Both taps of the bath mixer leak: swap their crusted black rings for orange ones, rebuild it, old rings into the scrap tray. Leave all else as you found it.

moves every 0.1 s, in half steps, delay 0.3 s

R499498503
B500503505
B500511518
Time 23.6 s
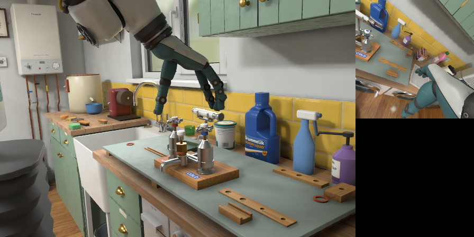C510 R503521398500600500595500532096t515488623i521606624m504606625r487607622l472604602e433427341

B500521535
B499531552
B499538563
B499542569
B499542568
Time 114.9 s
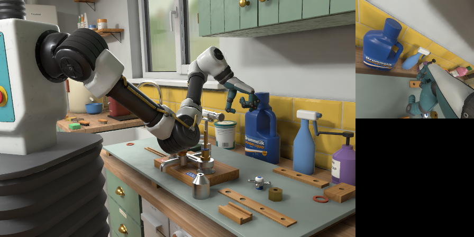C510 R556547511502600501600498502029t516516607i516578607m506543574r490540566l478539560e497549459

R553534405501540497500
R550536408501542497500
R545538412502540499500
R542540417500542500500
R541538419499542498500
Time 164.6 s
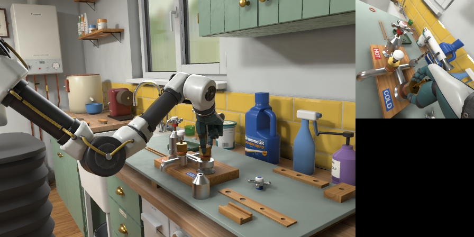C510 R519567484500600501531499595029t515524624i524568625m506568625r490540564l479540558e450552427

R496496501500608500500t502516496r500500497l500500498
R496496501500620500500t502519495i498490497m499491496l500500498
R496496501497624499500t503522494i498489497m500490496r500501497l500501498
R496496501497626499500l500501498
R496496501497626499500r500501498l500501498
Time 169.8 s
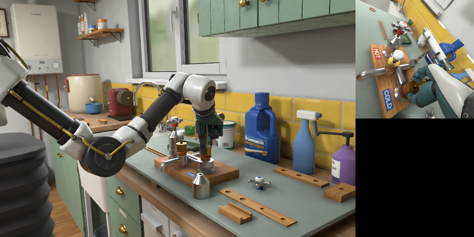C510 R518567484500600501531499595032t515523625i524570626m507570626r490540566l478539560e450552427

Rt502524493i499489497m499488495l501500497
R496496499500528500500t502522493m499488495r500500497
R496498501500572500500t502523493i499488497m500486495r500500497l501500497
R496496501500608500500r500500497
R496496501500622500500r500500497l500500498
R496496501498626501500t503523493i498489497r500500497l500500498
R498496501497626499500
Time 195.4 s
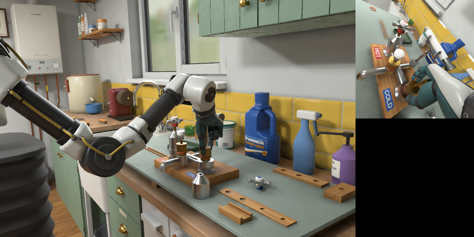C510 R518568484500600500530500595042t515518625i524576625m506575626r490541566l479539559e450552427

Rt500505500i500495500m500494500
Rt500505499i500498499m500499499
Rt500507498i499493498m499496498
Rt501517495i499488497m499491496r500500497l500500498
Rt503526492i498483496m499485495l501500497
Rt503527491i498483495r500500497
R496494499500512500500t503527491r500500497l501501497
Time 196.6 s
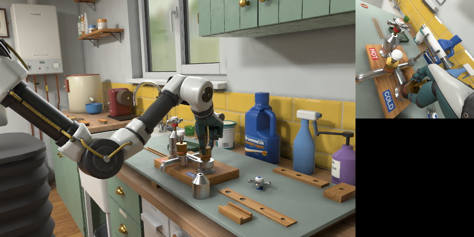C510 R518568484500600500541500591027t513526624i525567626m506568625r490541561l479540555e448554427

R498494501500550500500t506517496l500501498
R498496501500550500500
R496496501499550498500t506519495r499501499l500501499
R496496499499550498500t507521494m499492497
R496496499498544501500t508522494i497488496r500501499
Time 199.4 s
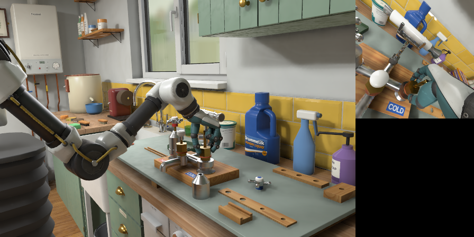C510 R518568484500600500589500545034t513521624i525570626m506570625r490543556l478542551e436558439

R497492499500514500500i499501500r500500503l500500502
R496490501500524500500r500500502l500500502
R496486501499532498500r500500502
R496484501499538498500r500500502l501500502
R496482501500542500500r500500502l501500502
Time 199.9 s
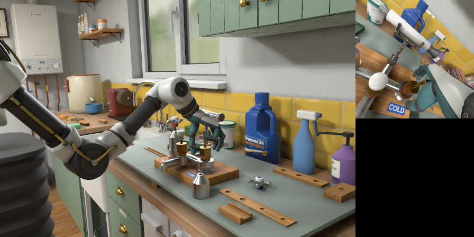C510 R518567484500600500592500539067t515506624i524588625m506587625r490540562l478539556e436558440

R498482501500542500500r500500502
R498482501500542500500r500500502l500500502
R498484501498542501500l500500501
R496482501500542500500
R496480501499538498500
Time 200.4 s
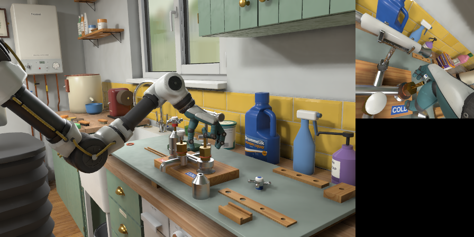C510 R518564484500600500600500508066t515506624i524587625m506587625r490540565l479539559e434555447

R496466501499530498500
R497442499
R497424497500506500500
R495422491500504500500
R490456470500510500500
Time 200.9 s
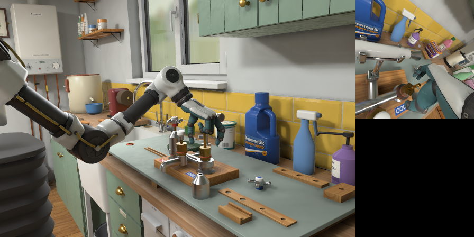C510 R518559484500600500597500478066t515506624i524587625m506587625r490540566l479539560e434551453

R485508440500516500500
R478556414498520501500
R477576404498524501500
R477572409500524500500
R480566418500520500500
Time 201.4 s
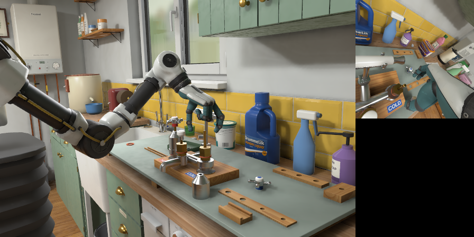C510 R517551477500600500595500470066t515506624i524587625m506587625r490540566l479539560e437548454

R483552436500516500500
R488534458498510501500
R491516478500506500500
hold
hold
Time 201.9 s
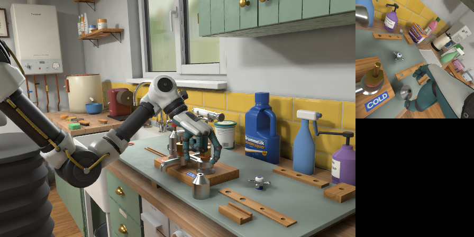C510 R512567457500600500589500455066t515506624i524587625m506587625r490540566l479539560e431561437

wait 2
R498498501
R498502501
R499510498
R499528498
R499548498
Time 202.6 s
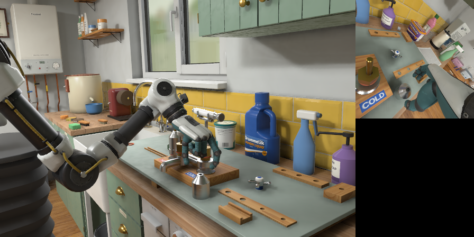C510 R512569455500600500588500453066t515506624i524587625m506587625r490540566l479539560e430563434

R497560499498500501500
R498558501
R496548501
R496532501
R496518501
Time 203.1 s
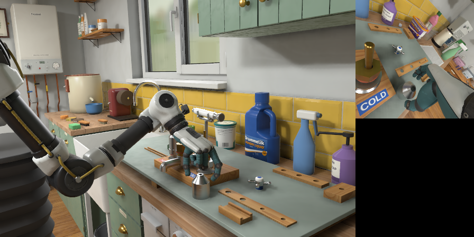C510 R512579455500600500588500453066t515506624i524587625m506587625r490540566l479539560e428565432

hold
R498498501
hold
hold
hold
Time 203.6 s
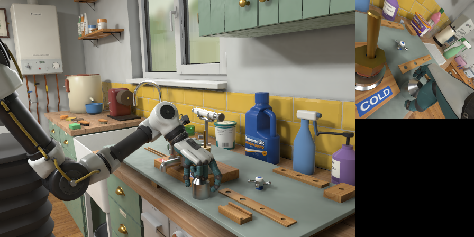C510 R512585455500600499588500453066t515506624i524587625m506587625r490540566l479539560e425567430

hold
R496494501
hold
hold
R498496501
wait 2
Rt500505500i500494500m500495500
hold
Rt500505500i500495500m500495500
Rt500504500i500495500m500495500
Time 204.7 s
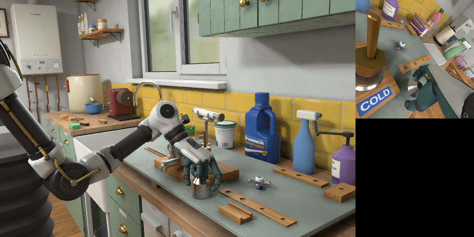C510 R512585455500600499588500453066t515506624i524587625m506587625r490540566l479539560e426567430

Rt500504500i500495500m500495500
Rt500504500i500495500m500495500
Rt500504500i500495500m500495500
Rt500504500i500495500m500495500
Rt500501500i500499500m501500500
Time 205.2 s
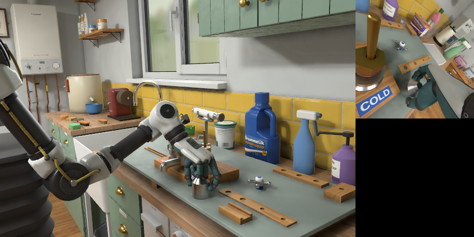C510 R512585455500600499588500453050t515513624i524578625m506579625r490540566l479539560e426567430

Rt501508499i500498499m500498499r500500499l500500499
Rt501515498i499495499m500495498r500500497l501500497
Rt501518497i499492499m499492498
R496492501r500500497l501501497
R496482501t501517497i499490499m500491498r500500497l501500497
R498466501t501517497l500500498
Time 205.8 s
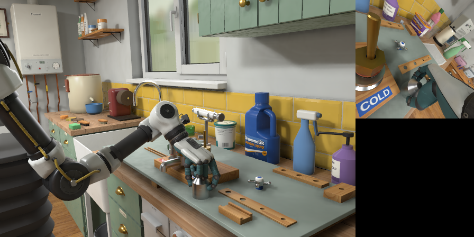C510 R512585455500600499588500453045t515516624i524576625m506576625r490540565l479539558e426567430

R498448501500496500500m500491498r500500497l500500498
R498428501500492500500l500500498
R498406501500490500500r500501497l500501498
R498390507500488500500
R499386517500486500500
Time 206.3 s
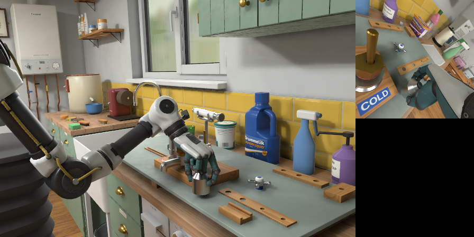C510 R512580455500600499589500454044t515516624i524575626m506576625r490540560l479539554e427566431

R504394537500486500500r500501498l500501499
R510410562500486500500
R515424585500486500500
R516432596500484500500r499502499l500501499
R516440596500486500500
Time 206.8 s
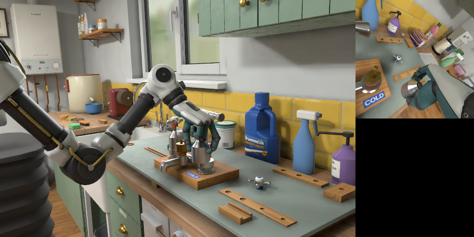C510 R513557458500600500593500463044t515516624i524575626m506576625r490541557l478541552e435559439

R515448592500486500500
R511476572501488497500
R505516541501492497500
R499552511
R497564499
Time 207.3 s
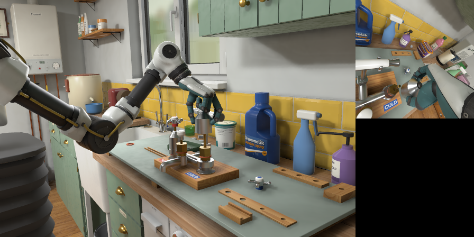C510 R517542479499600499597501474044t515516624i524575626m506576625r490543556l478542551e440543456

R497558499
R496540499
R496522501
R496508501
hold
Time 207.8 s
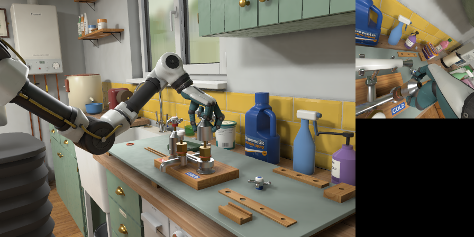C510 R519552484500600500597500477044t515516624i524575626m506576625r490543556l478542551e437546456

hold
hold
R496504499
R496516499
R496532499
R497542499
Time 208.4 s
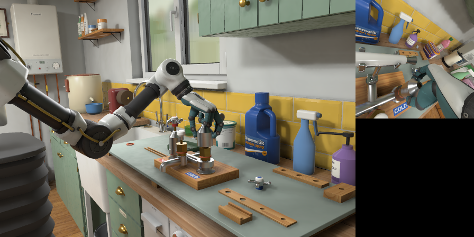C510 R519555485500600500597500477044t515516624i524575626m506576625r490543556l478542551e436548455

R497544499
R497538499
R496526501
R496514501
hold
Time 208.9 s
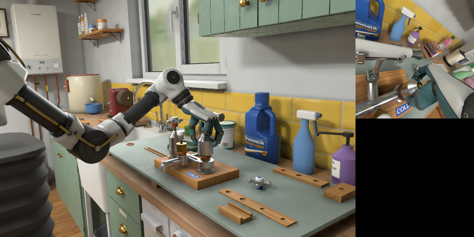C510 R519563484500600500597500477044t515516624i524575626m506576625r490543556l478542551e434551453

hold
hold
Rt500509499i500495499m500496499
R498498501500498500500t500499500i500499500m500499500
Rt500498500i500502500m500502500
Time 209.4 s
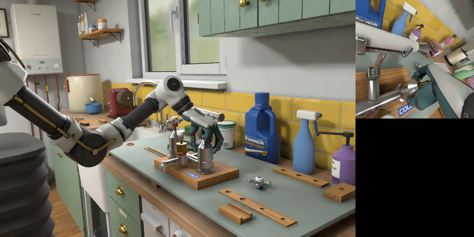C510 R518568484500600500597500477044t515516624i524575626m506576625r490543556l478542551e432553452

Rt500497500i500505500m500504500
Rt500496500i500508500m500507500r500499502l500499501
R497494499m500505500r501497503l501497503
R497484499t500499500i500503500r500499505l500499504
R497470499500502500500r500499504l501499503
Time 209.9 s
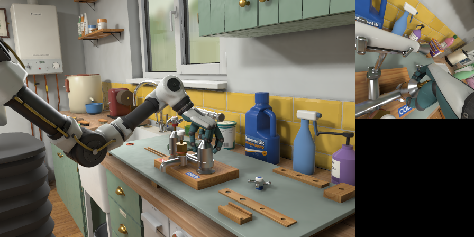C510 R519568484500600500598500478049t515513624i524577626m506578625r490543556l478542551e432553452

R496448501r500501505l500501504
R496430501r500499505l501499504
R496418501r500499504l501499504
R499418498500498500500r500500502
R518434490500490500500r500500501l500500501
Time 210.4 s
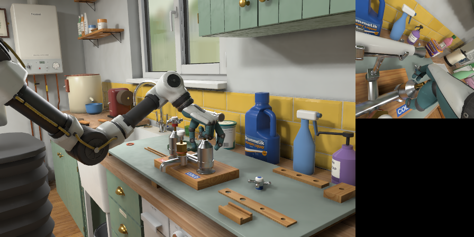C510 R519563484500600500597500477057t515511624i524583626m506582625r490541562l478540555e434551453

R541456476500482500500
R567496459500474500500
R586524449500470500500
R595542444500466500500
R597544443500466500500
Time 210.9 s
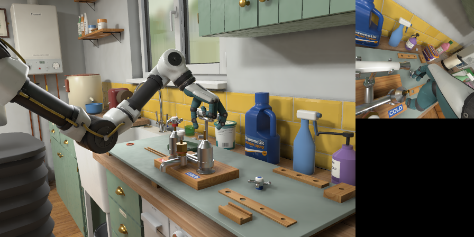C510 R522548483500600500599500483056t515511624i524583626m506582625r490540566l479539559e441545454

R593544444501466497500
R588548448501468497500
R569560461501470497500
R544568475502474499500
R518558490501480497500
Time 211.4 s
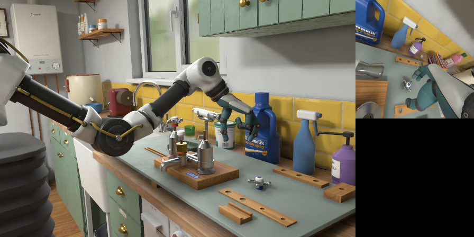C510 R544557470499600499600501509056t515511624i524583626m506583625r490540566l478539559e455543437

R503540497501488497500
R496518499499494498500
R496504499
hold
hold
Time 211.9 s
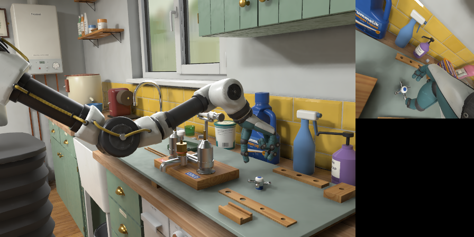C510 R555570464500600500596500528056t515511624i524583626m506583625r490540566l478539559e459542429

hold
hold
R496496501
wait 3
R505498503t500505500i500495500m500495500
R510504505502498499500
R510524505t500505500i500495500m500495500
R505546503500496500500t500504500i500495500m500495500
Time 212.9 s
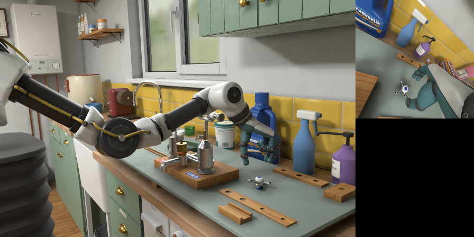C510 R555571464500600500596500529056t515511624i524583626m506583625r490540566l478539559e459542429

R498558501t500501500i500499500m500499500
R496554499t501507499i499496499m500497499r500500499l500500499
R496536499t500502500m500499500r499500500l501500500
R496520501t501508499i499494499m500495499r500500498l501500499
R496508501t500502500i500499500m500499500r500500501l500500501
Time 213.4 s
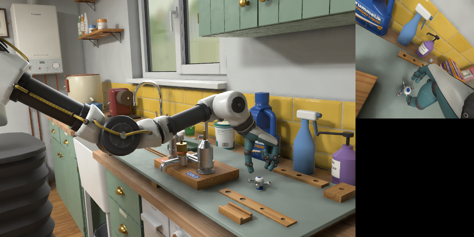C510 R557579464499600500595501531043t515517624i524576626m506575625r490540566l478539559e459541430

Rt500498501i501502501m500501501
Rt499496501r500500501l500500501
hold
Rt500499500
Rt500507500i500494500m500494500
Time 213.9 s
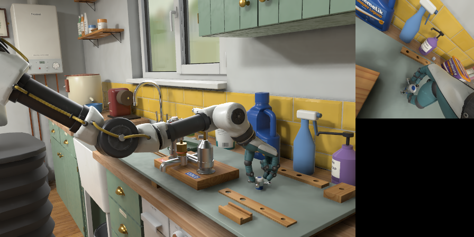C510 R557586464500600500595500531035t515522624i523572625m506573625r490540566l478539559e458542430

Rt500507500
Ri500494500m500494500
Rt500505500i500494500m500494500
Rt500505500i500494500m500494500
Rt500505500i500494500m500494500
Rt500501499i500498499m500499499
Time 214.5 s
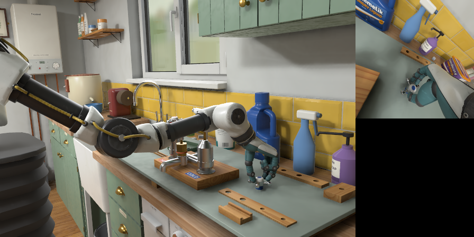C510 R557586464500600500595500531027t515526625i524568626m506569626r490540566l479539560e458542430

Rt501509498i499496499m500496498r500500499l500500499
Rt501508498r500500497l500500498
Rt500508498i499496499m500496499l501500497
R497492499t500509497i499494498m500495498r500500497
R497482499t500510497r500500497l501501498
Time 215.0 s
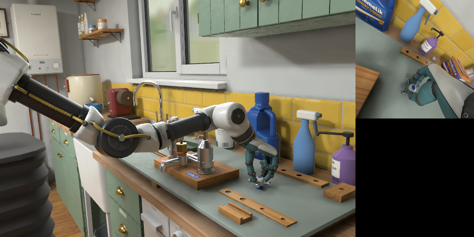C510 R557585464500600500595500531019t515529624i524562625m506563625r490540566l479539560e458542430

R497466499502502499500t501511497i499494498m500494498l500501498
R498448501504506499500t501513497i499494498r500501498
R496430499506512498500
R496408499508518499500t502515496i499493498m499493498r500501498l500501498
R490392501511524501500
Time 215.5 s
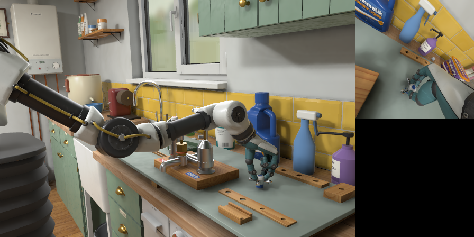C510 R557583464500600500595500531016t515531624i524561625m506562625r490540561l479540556e459542430

R483386506511526501500t502517494i499491497m500491496r500501498
R461398515511526501500t502518494i498490497m500491496r500501498l500500499
R433420526511526501500t502519494i498489497m500490496l500500499
R410440534513526502500t502520493r500501498l500500498
R399454539513526502500
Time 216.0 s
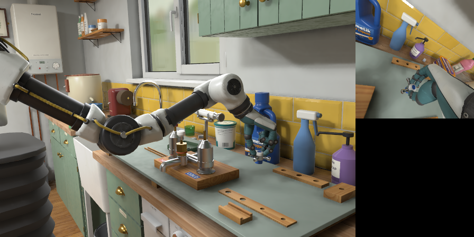C510 R556563465501600507599498516015t515531624i524561625m506562625r490542559l478541553e460540430

R395458540511524501500
R396460542511524501500
R401464539511524503500
R414468534509522503500
R433474526507516502500
